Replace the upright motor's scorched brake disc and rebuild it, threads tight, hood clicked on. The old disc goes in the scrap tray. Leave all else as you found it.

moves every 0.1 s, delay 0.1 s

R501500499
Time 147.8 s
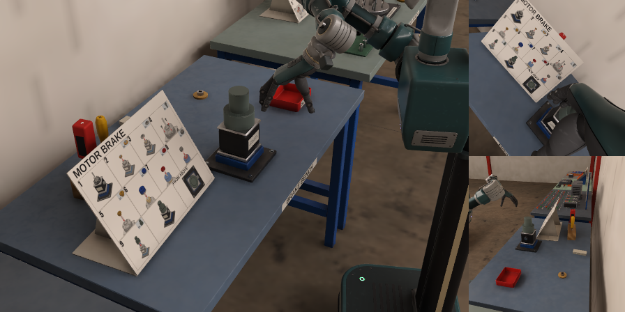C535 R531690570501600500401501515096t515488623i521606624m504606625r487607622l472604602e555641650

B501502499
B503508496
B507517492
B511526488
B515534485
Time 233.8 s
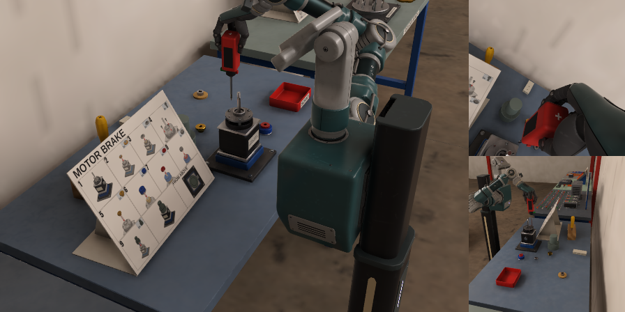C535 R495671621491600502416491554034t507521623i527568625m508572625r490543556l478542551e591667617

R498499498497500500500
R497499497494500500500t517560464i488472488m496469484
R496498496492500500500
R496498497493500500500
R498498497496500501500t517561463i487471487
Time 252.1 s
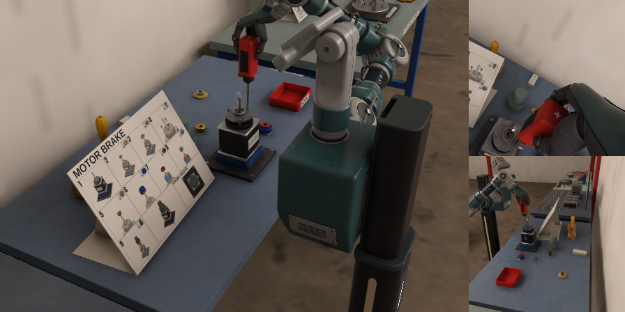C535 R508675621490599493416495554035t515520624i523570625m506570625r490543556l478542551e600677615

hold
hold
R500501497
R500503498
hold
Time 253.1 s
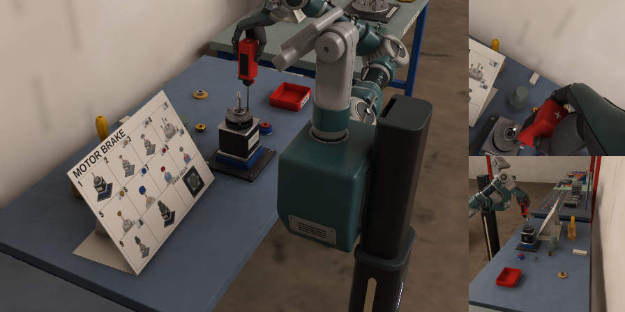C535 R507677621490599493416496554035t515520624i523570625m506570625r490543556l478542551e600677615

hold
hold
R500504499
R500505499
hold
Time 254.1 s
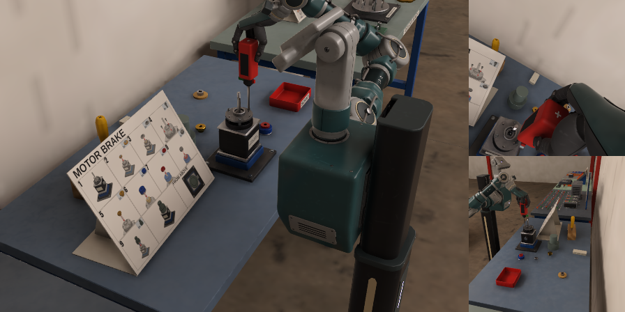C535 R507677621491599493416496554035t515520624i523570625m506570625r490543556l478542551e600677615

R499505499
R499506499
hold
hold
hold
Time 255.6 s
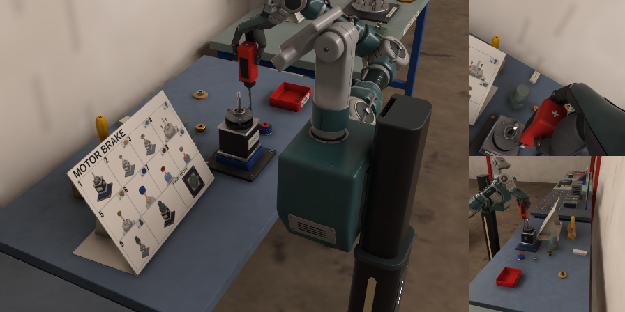C535 R507679621491599493416497554035t514520624i523570625m506571625r490543556l478542551e601678615

R500503498
hold
hold
R500499498
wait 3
R500500498
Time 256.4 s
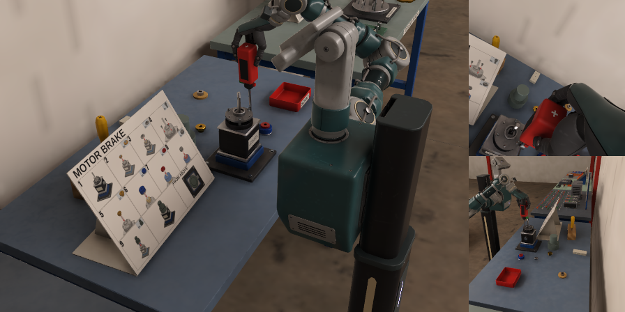C535 R507680621491599493416496554035t515520624i523570625m506570625r490543556l478542551e601678614

hold
R501499498
R501497498
R501496498
R501493498
R500491498
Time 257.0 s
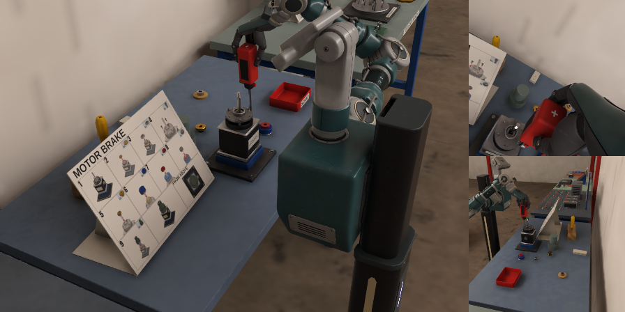C535 R507680621491599493416496554035t515520624i523570625m506570625r490543556l478542551e601678614

R500491498
R500492499
hold
R501497498
hold
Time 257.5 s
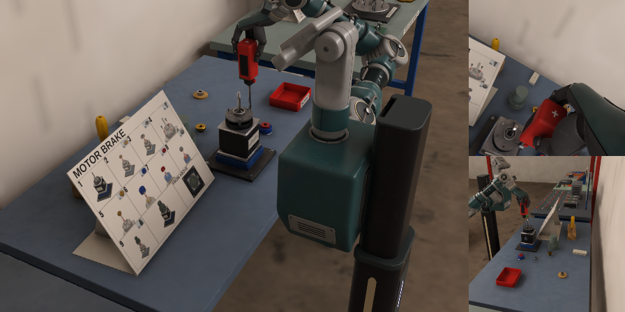C535 R507677621491599493416496554035t515520624i523570625m506570625r490543556l478542551e600677615

hold
R500493498
R500487498
R500483497
R499484495
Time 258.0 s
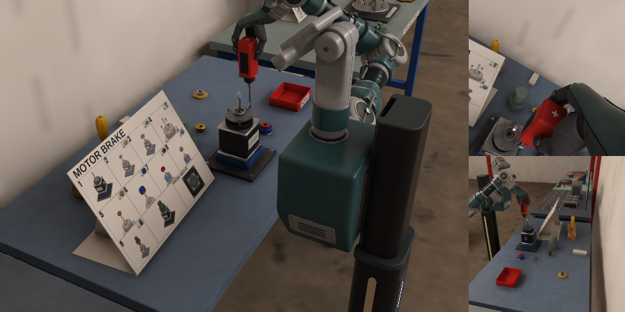C535 R507674621491599493416496554035t515520624i523570625m506570625r490543556l478542551e599676615

R496489489499500501500
R492496482498500502500
R491499479498500502500
R491500479499500502500
R491499480499500502500
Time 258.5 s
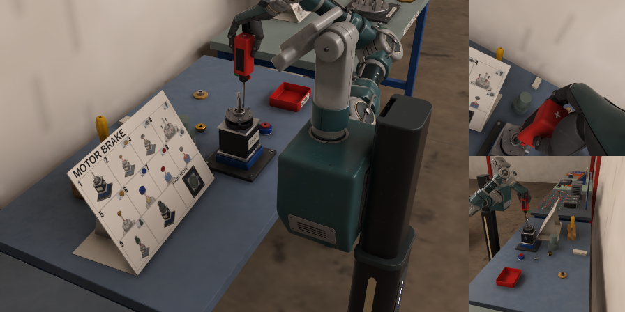C535 R504671615489599491416495554035t516520624i523571625m506570625r490543556l478542551e596673616

R493499483498500502500
R496499490
hold
hold
hold
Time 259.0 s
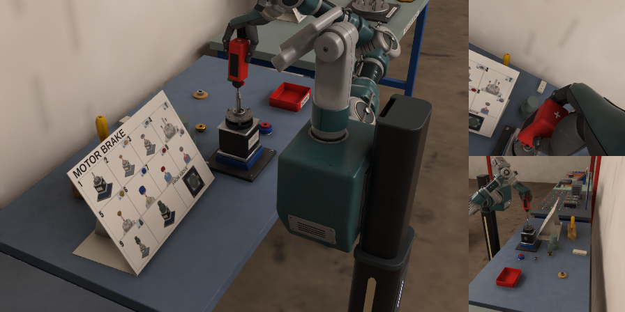C535 R501671608486598489416495554035t516520624i523571625m506570625r490543556l478542551e595672617

R501498498502500499500
R501498497504501498500
R501497496505501497500
R501498496505500497500
hold
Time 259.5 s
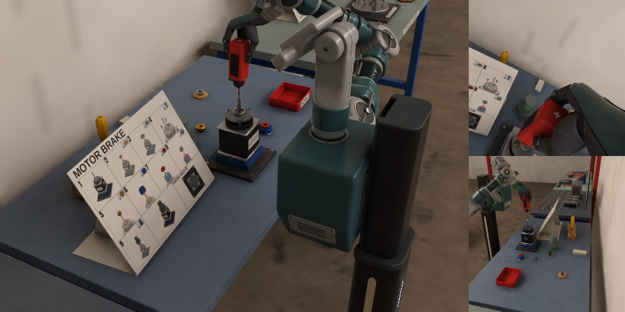C535 R501671608489599493417494555035t516520624i523570625m506570625r490543556l478542551e594670617

hold
hold
R500500498
R500503498
R500507499
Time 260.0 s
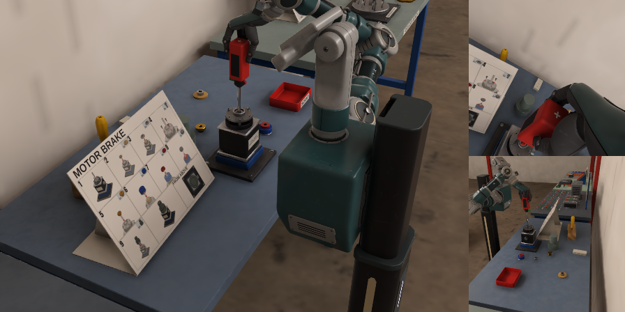C535 R501671608490599496416494554035t516520624i523571625m506570625r490543556l478542551e593670617

R500510499
R500511498
R500509498
R499507498
R499507498t504545482i498477493m499479491
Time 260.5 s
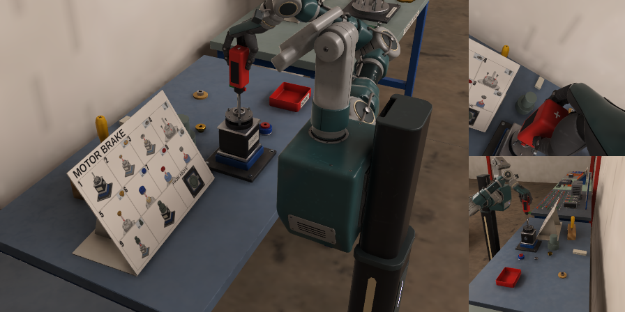C535 R501676608490599496416494554035t516520624i523571625m506570625r490543556l478542551e595672617

hold
R500507499
hold
hold
hold
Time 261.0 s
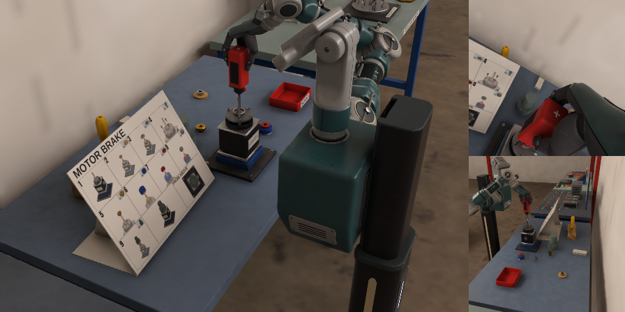C535 R501676608489599496416493554035t516520624i524570625m507570625r490543556l478542551e595673617

hold
hold
hold
hold
R500507499
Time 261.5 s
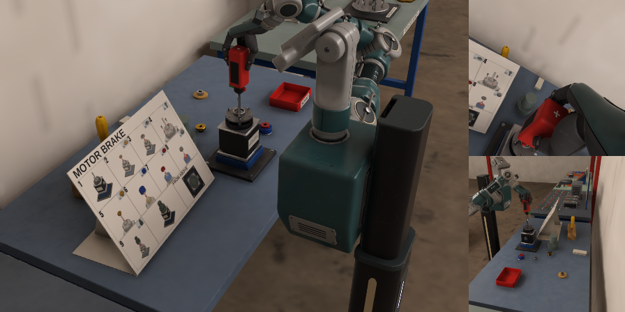C535 R501676608489599496416493554035t516520624i524570625m507570625r490543556l478542551e595673617

hold
hold
hold
hold
hold
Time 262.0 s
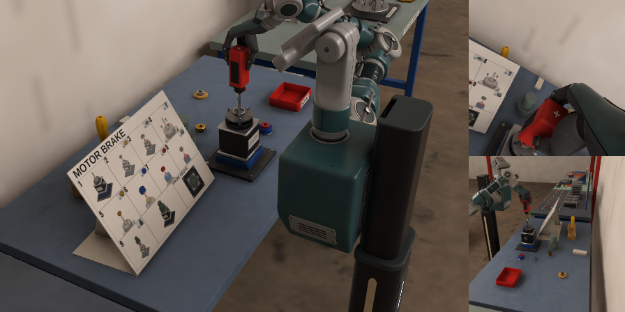C535 R501676608489599496416493554035t516520624i524570625m507570625r490543556l478542551e595673617

hold
R499508500
R499507500
hold
hold
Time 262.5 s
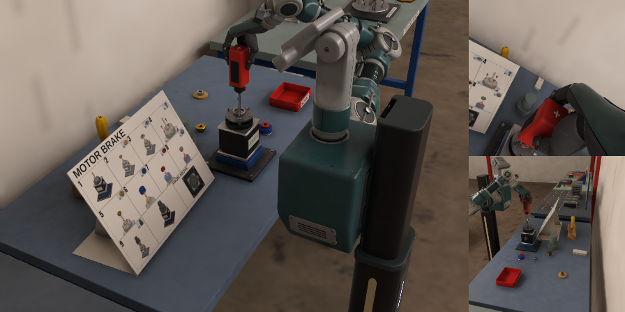C535 R501676608489599496416493554035t516520624i524570625m507570625r490543556l478542551e595672617

hold
hold
hold
hold
hold
